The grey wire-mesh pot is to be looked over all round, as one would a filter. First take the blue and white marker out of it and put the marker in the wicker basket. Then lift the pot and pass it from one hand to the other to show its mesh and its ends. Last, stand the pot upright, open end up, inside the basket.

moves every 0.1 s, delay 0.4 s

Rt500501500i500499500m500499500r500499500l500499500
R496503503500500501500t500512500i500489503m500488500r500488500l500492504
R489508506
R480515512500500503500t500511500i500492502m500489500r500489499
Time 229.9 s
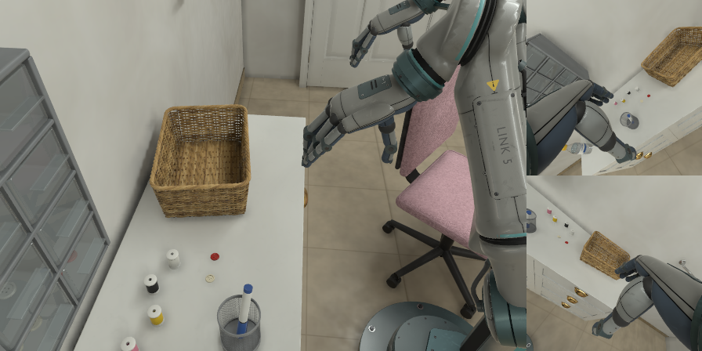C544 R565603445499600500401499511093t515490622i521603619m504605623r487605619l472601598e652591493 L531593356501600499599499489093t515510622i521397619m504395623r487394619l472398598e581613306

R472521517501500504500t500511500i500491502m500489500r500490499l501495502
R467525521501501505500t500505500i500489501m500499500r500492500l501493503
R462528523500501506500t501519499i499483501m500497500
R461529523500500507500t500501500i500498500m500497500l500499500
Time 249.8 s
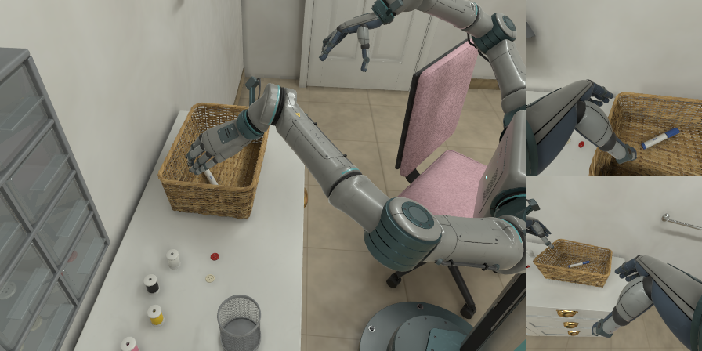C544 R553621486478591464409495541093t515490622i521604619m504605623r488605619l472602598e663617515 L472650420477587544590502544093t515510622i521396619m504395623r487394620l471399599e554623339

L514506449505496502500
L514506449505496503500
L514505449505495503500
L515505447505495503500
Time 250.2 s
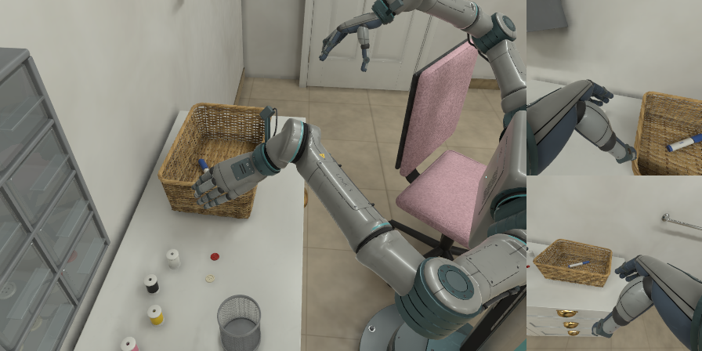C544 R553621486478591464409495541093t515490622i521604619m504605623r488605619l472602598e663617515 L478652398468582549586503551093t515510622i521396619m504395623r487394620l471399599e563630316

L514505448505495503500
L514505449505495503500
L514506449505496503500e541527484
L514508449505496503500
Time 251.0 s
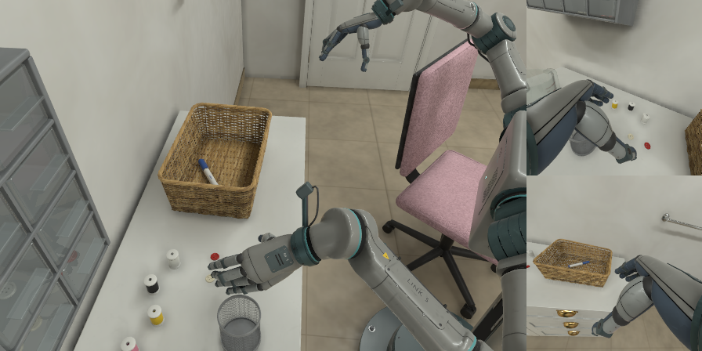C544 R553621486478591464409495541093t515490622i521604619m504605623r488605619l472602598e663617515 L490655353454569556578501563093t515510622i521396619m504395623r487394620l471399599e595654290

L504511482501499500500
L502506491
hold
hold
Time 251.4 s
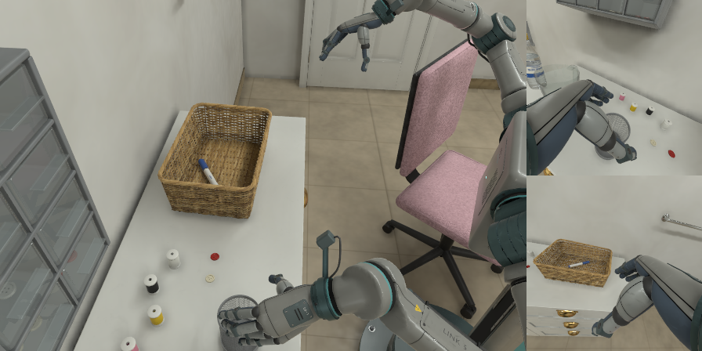C544 R553621486478591464409495541093t515490622i521604619m504605623r488605619l472602598e663617515 L495661334449565557575500567093t515510622i521396619m504395623r487394620l471399599e611664287

hold
L498506501
L496514503
L493522505
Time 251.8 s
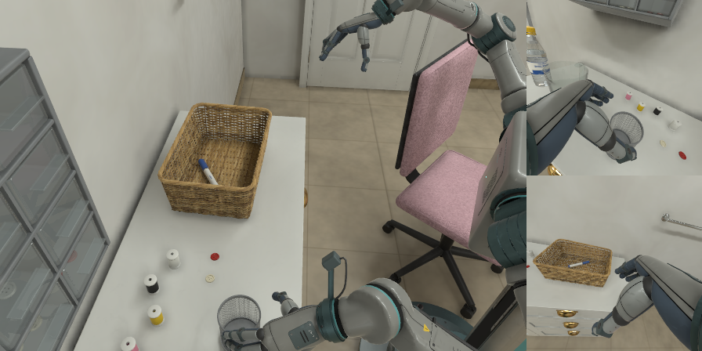C544 R553621486478591464409495541093t515490622i521604619m504605623r488605619l472602598e663617515 L497664329448564557574500567093t515510622i521396619m504395623r487394620l471399599e615666288

L492528507
L491531508
L491531508
L492527508
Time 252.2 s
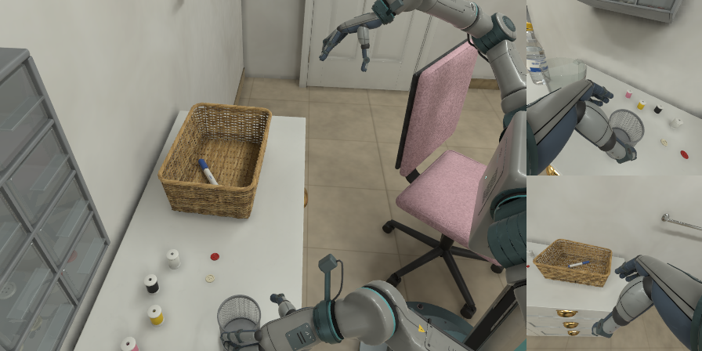C544 R553621486478591464409495541093t515490622i521604619m504605623r488605619l472602598e663617515 L495668330449564557574500567093t515510622i521396619m504395623r487394620l471399599e615666288

L493524508
L494518506
L496513504
L498507502
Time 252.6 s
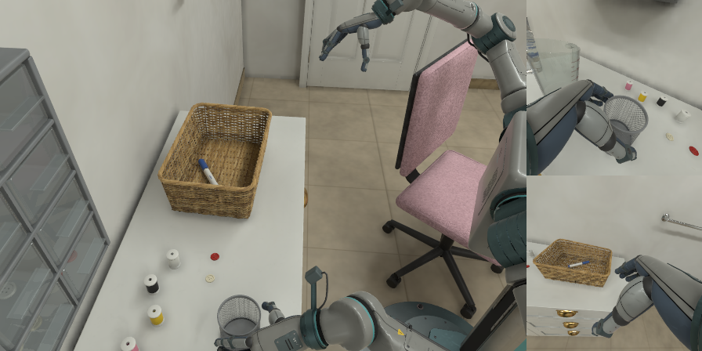C544 R553621486478591464409495541093t515490622i521604619m504605623r488605619l472602598e663617515 L492681333449564557574500567093t515510622i521396619m504395623r487394620l471399599e614667288

hold
hold
Lt500494500i500505502m500507500r500506500l500504502
Lt500488500i500511503m500513500r500512500l501509504
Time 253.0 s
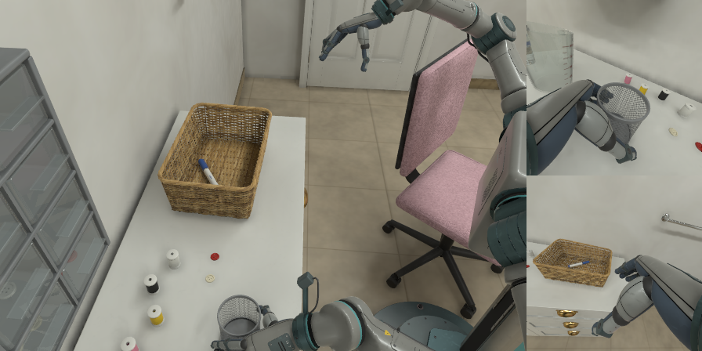C544 R553621486478591464409495541093t515490622i521604619m504605623r488605619l472602598e663617515 L489689336449564557574500567093t515510622i521396619m504395623r487394620l471399599e611667288

Lt500488500i500511503m500512500
Lt500489500i500510502m500511500r500509499
Lt500501500i500497499m500505500r500503499l500503502
Lt500495500i500499500m499500500r500504500l500503502
Lt500486500i500504501m500501500
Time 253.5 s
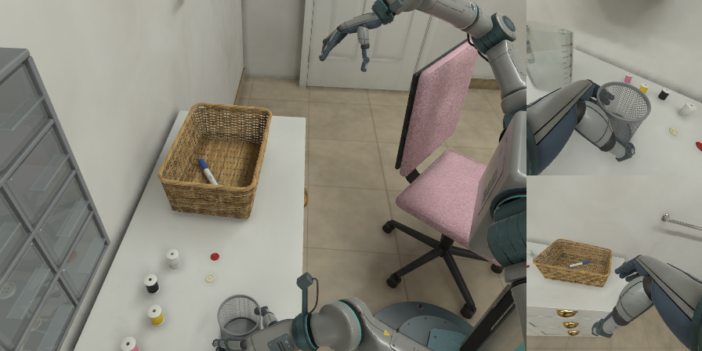C544 R553621486478591464409495541093t515490622i521604619m504605623r488605619l472602598e663617515 L489689336448564557574500567083t515502622i521403621m504404623r488403620l472405601e611667288

Lt501478500i500510502m500503500
L500499500t501478499i499513502m500506500
L500493500t501477499i499514502m500507500r500502500l500501500
L500484500i500512502
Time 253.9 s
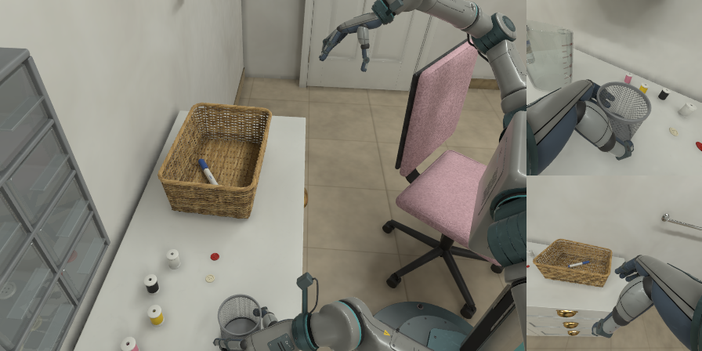C544 R553621486478591464409495541093t515490622i521604619m504605623r488605619l472602598e663617515 L489689336448564557574500567078t515500622i521403621m504409623r488409619l472409604e611667288

L500474501i500510502
L500467500
L500465500
L500467500
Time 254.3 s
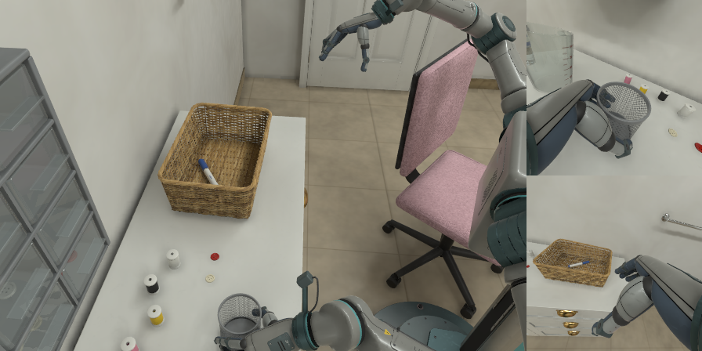C544 R553621486478591464409495541093t515490622i521604619m504605623r488605619l472602598e663617515 L489688335449564557574500567075t515498622i521406622m504410623r488411620l473411604e611666288

L500474500
L500482500
L500490500
hold
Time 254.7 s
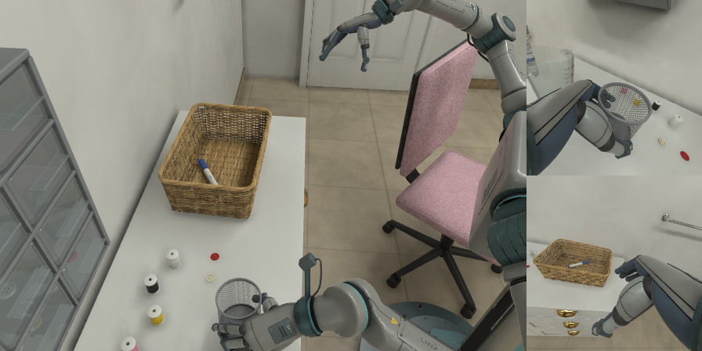C544 R553621486478591464409495541093t515490622i521604619m504605623r488605619l472602598e663617515 L489673336449564557574500567075t514499622i521406622m504411623r488412620l473411604e609665288

Lt503476498
hold
L501500501499501500500
L500495508495502499500
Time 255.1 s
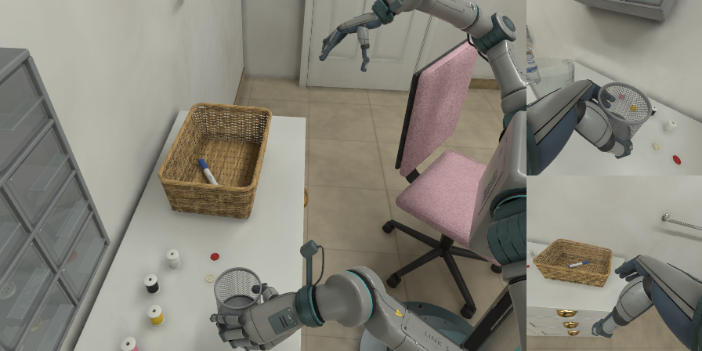C544 R553621486478591464409495541093t515490622i521604619m504605623r488605619l472602598e663617515 L489666336449564557574500567075t514499622i521406622m504411623r488412620l473411604e607663288

L499489517490503497500
L499482529484505495500
R500500501 L499476539479508494500
L499473544475509493500
L499472547474509493500
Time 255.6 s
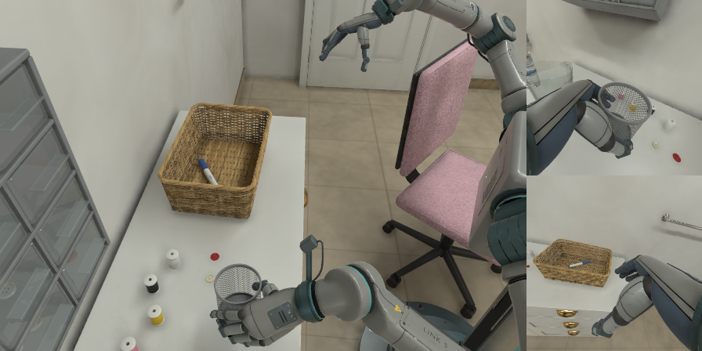C544 R553621486478591464409495541093t515490622i521604619m504605623r488605619l472602598e663617515 L489665338450568554575502566075t515499622i521406622m504411623r488412620l473411604e606662288

L498472548473509492500
L498472547473509492500
L499472547474510493500
L500473548474510493500
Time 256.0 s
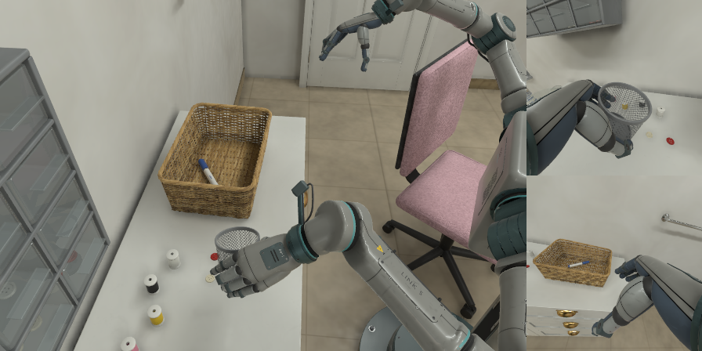C544 R553621486478591464409495541093t515490622i521604619m504605623r488605619l472602598e663617515 L489657351461584538582513556075t515499622i521406622m504411623r488412620l473411604e590651292

L500474548474509493500
L499474548473509493500
L499474548473510493500
L500476547474509493500
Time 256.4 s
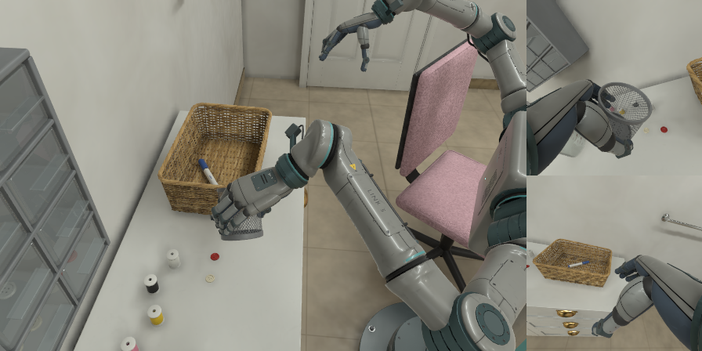C544 R553621486478591464409495541093t515490622i521604619m504605623r488605619l472602598e663617515 L489645371475597505591522536075t515499622i521406622m504411623r488412620l473411604e570633307

L500477545476509493500e493480562
L500480540478508494500e497488557
L501486530484506496500e500494543
R499500499499500500500 L501490520490505498500
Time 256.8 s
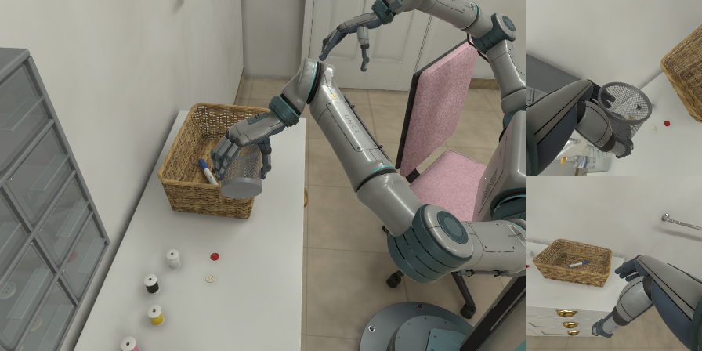C544 R553621486478591464409495541093t515490622i521604619m504605623r488605619l472602598e663617515 L489633392485592464597520511075t516499622i521406622m504411623r488412620l473411604e560616332

R493498496497500501500 L503496514498504497500
R486498493494500503500 L507502512506504495500
R478498490490501505500 L513508518514506492500
R471497488487502506500 L518511526520507489500
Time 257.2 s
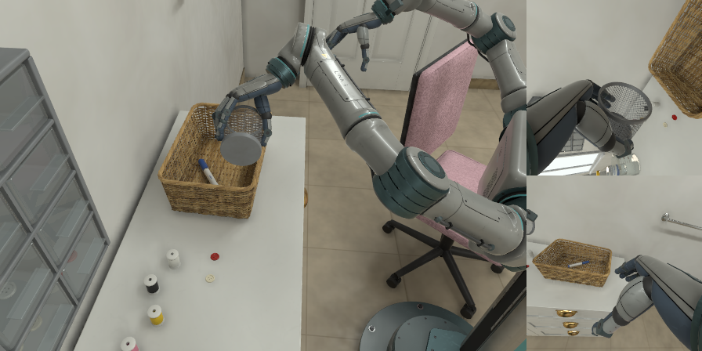C544 R553621486478591464409495541093t515490622i521604619m504605623r488605619l472602598e663617515 L489624407487579441599512495075t516499622i521406622m504411623r488412620l473411604e558609357

R465496486485502507500 L522513531524509486500e495508490
R462496484484502508500 L524515534526510485500t500476498i499510501e492513487
R461496483483502508500e473512497 L523517534526510485500e492515486
R462498483484502508500 L523517534527510484500e492518486
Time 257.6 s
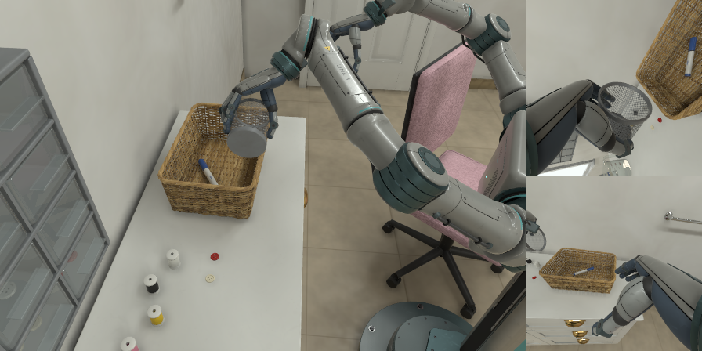C544 R547620483475586456409495542093t515490622i521604619m504605623r488605619l472602598e659617515 L492626413490585448599505490075t516499622i521406622m504411623r488412620l473411604e559609359

R468504479487501506500 L522516532526510485500e491521486
R477510475491501504500 L520514529523508486500e492522487
R487512477 L516511523519507489500
R494511484 L511508516513505493500
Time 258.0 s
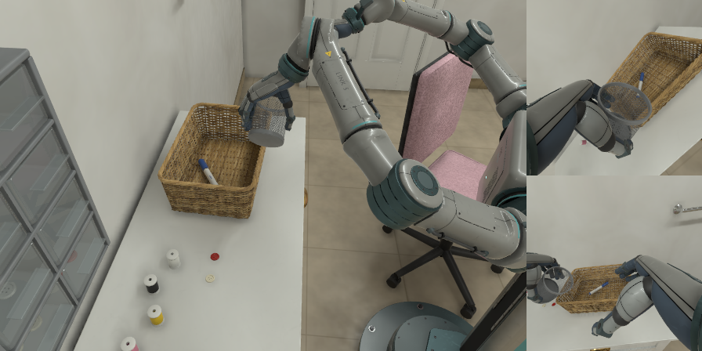C544 R531618476465571438411496545093t515490622i521604619m504605623r488605619l472602598e648621514 L503633429505598483596491475075t515499622i521406622m504411623r488412620l473411604e556613355

R499506492500500501500 L506504508507502496500
R500502498
hold
hold
